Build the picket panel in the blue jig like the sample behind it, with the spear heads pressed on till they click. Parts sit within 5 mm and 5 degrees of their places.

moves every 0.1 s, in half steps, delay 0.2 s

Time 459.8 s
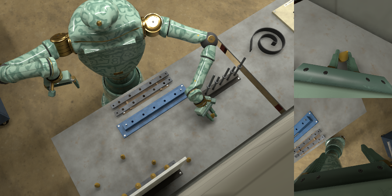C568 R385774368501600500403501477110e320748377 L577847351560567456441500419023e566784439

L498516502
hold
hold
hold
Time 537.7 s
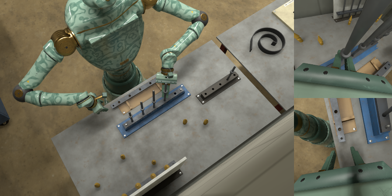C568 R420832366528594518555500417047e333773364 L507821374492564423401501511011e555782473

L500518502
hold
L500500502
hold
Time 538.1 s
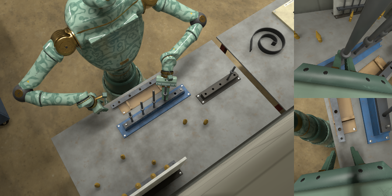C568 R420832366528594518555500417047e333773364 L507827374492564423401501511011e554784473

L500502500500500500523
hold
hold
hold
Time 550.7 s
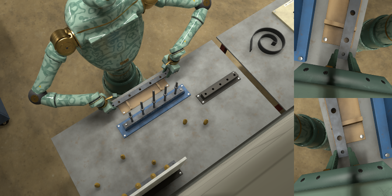C568 R429851373528594518555499417030e343791367 L510851425472594481445500583030e560771492

R502448498 L500448500
R504418494 L502420496
R507404490 L505404490
R513396481 L511398481
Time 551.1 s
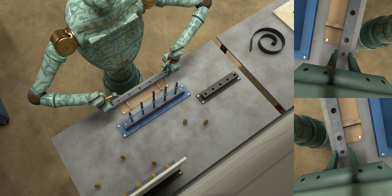C568 R429844373527595518555500417030e343787364 L510844425473594482444500583030e561767494

R518396473 L516398475
R522400471 L518400471498500502500
R524398468 L520400469
R524398466 L520396467
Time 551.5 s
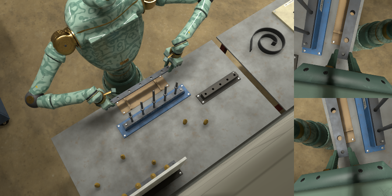C568 R432823368527595517555500416030e347779356 L513823421473594482444500583030e563758493

R524398466 L518398467
R522400467500500500500 L518400467
R524400466 L520400465e500454472
R530404460 L523404458
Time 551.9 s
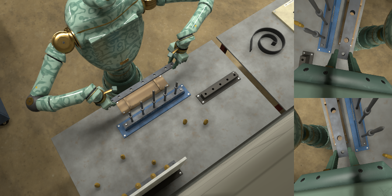C568 R437801361527595518555500417030e355769348 L518801414473594481444500583030e564749489

R535412452e554460472 L529412450498500502500
R542432441 L536432440
R546450435 L542452431
R541470445 L534472440
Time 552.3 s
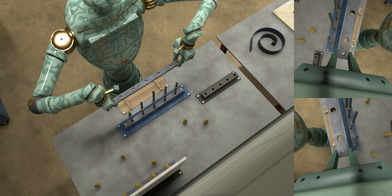C568 R444782352527595518555500417030e366760342 L524782405473594482444500583030e563741481

R530486462498500498500 L523486456498500500500
R515494483 L509492479
R506494498 L500496494
hold
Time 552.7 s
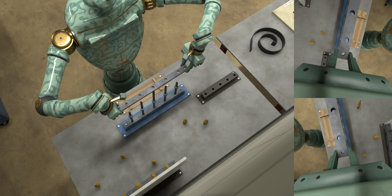C568 R451778341528594518555500417030e373758341 L532778394473594482444500583030e562739473

R502496504500500500500
hold
hold
hold
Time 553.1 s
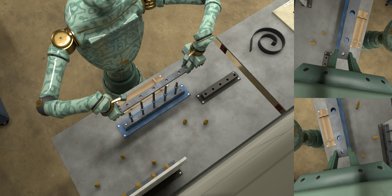C568 R451777340528594518556499417030e373758341 L532777394473594481444500583030e562740473

R498508504 L494512498
R496522502500500502500 L492526497500502502500
R498530502 L492534497
R500532502500500500500 L494534498
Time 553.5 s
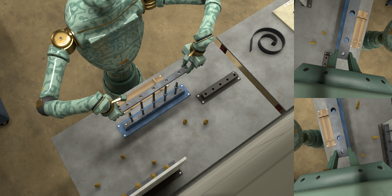C568 R451779340527595518555500417030e372759341 L532779394473594481444500583030e563741473

R500534504 L496536500
R500530506 L496532500
R500518506 L496520500
hold
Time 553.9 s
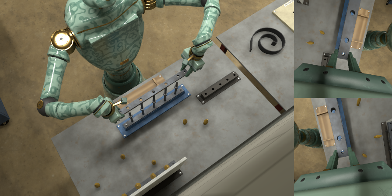C568 R451787340527595518555500417030e371764342 L532787393472594482444500583030e563745473

hold
hold
R502498504 L496500500
R502502502 L496506500498500502500
R502506502 L496510500
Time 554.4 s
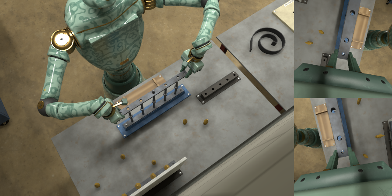C568 R450789340527595518555500417030e371765342 L531789393472594482444500583030e563746473

R504508504 L498508500
R502506504e506514502 L496508500
R502506504e504512502 L496508500
R502508504 L496510500
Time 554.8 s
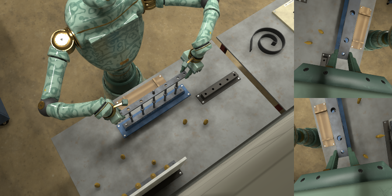C568 R451791340527595518556500417030e371767343 L532791393472594481444500583030e563747474

R502508504 L496510500
R500506504 L496506500
hold
hold
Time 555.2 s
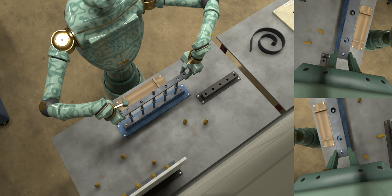C568 R451794340527595518556500417030e371769343 L532794394472594481444500583030e563748474

hold
R500516502 L496518498
R500536502 L496538498
R500550502 L496552500
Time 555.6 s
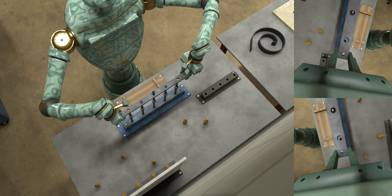C568 R451795340527595518555500417030e371770343 L532796393472594481444500583030e563749474

R500552504 L496554500
R500554504 L496554500
R500550504 L496552500e498520498
R500544502 L496546500
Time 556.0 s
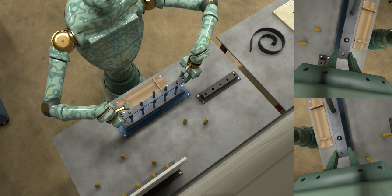C568 R451807340527595518555500417030e370777346 L532808393472594481444500583030e563755474

R500534504e501526512 L496536500
R500516504 L496518500
hold
hold
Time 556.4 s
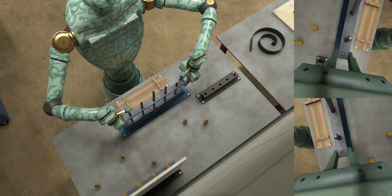C568 R451814340527595518555500417030e369781348 L532815393472594481444500583030e563757474

hold
hold
R502504502502500500516 L496506500500500502516
hold
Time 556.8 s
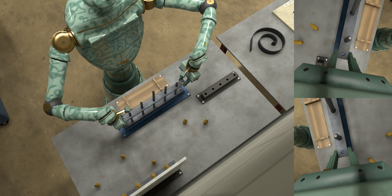C568 R451814340527595517555500417030e369781348 L532815393472594481444500583030e563757474

R500502502500500500500
L500502502500500500500
R496496500 L502498504
R481484489 L519486513
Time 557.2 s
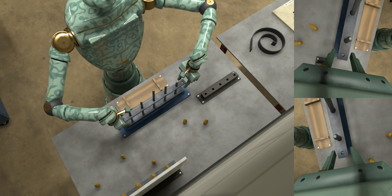C568 R451815340527595518556500417046e369782348 L531816393471594481444500583046e562758474

R468472476500502500500 L533472520
R474466470500506498500 L537466512500494500500
R492468468500514496500 L534468498498484500500
R516472463499524492500 L531472476496476502500
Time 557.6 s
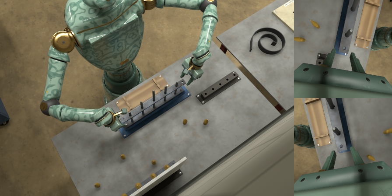C568 R446810336528594517554500416046e366778348 L537811396472594480442500582046e563756478

R535476460499530490500 L526476460496468502500
R545482457499534488500 L523482450496464502500
R545490457499536488500 L525490450494464500500
R543496459499536488500 L525496450494464500500
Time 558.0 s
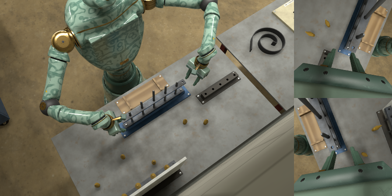C568 R453805327537592510535497406046e369777346 L543806389476593472426501567046e563754476

R545502459499536488503 L525502450494462502503
R543510457499536488500e532524506 L525510452494462502500
R543518457499536488500 L525518452494462500500
R543526457499536488500 L525524452494462500500
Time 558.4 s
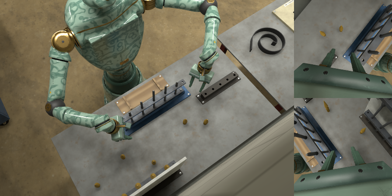C568 R462805318546589499508495400049e375780347 L549806378483591463410501544049e562754470

R543532457499536488500 L525530452494464502500
R543538457499536488500 L525538452494464502500
R543544457497538486507 L525546452494462500507
R541552457497538486500 L525552452494462500500
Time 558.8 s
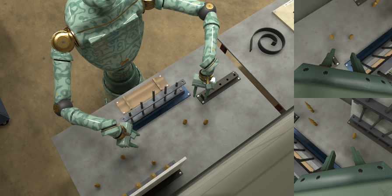C568 R472812308552584487482496402049e383785349 L555813367493590456402501517049e560758463

R539558457497536488500 L525558454494462500500e481522459
R539562457499534488500 L525564456494464500500
R540566461499534490500 L525566458494466500500
R530556470497528492500 L520556467496472500500
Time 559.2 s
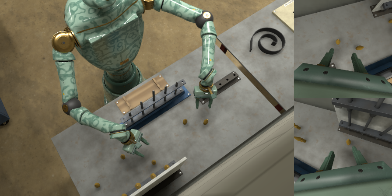C568 R481824298554579472456499410056e392791353 L560825357505588452401500489056e556763454

R521540481498518494500 L513540477496480500500
R509520491498510496500 L505520490498490500500
hold
hold
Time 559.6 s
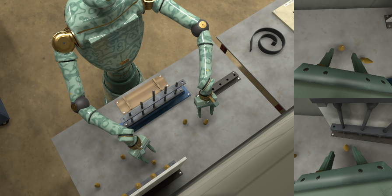C568 R486833293553577464443501418056e398794355 L564834351512587452403499474056e552768448

hold
hold
L503520492500500498500
L509542481500500498494
L510560473
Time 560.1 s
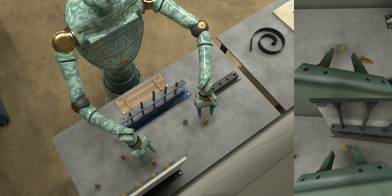C568 R486833293553576463443500418056e398794356 L564834351512587451403499474056e551769447

L510566471
L505556480500498498500
L501540488
L502518494
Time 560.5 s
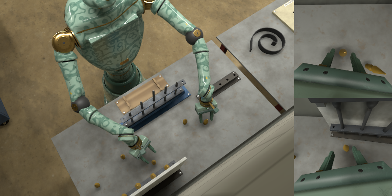C568 R486833293553577463443500418056e398794356 L566847345513587452403500474050e541777437

hold
hold
L500500500500500500460
L500500500500500500460
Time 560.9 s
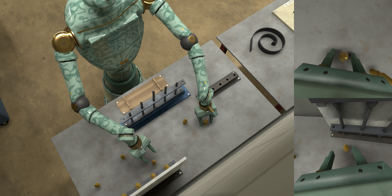C568 R486833293553577463443500418056e398794356 L567851344514587452404501474050e539778435

L498498500500500500460
L498498502500500500477
hold
hold
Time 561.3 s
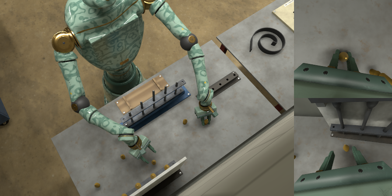C568 R486833293553577463443500418056e398794356 L567851344514587452404501474023e539778435

L500498500
hold
hold
hold
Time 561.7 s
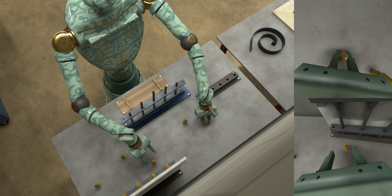C568 R486833293553577463443500418056e398794356 L567851344514587452404501474023e538778435

hold
L498470500
L496440502498504500500
L487418513500510502500e550450537
L474404526500516502500
L462402536500522500500
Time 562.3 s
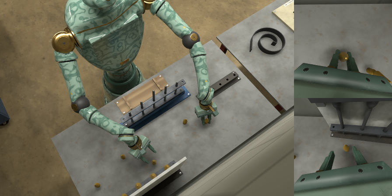C568 R486833293553577463443500418056e398794356 L566843344513586451403500476023e545772440

L457406543500526500500
L451408547502528502500
L449412547502530502500
L445416550500532500500
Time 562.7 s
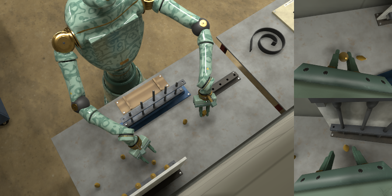C568 R486833293553576463443500418056e398794356 L556820354503586450400500494023e556762453

L441420554500534502500
L438426560502536502500
L434434562502538500500
L432446564500540500500
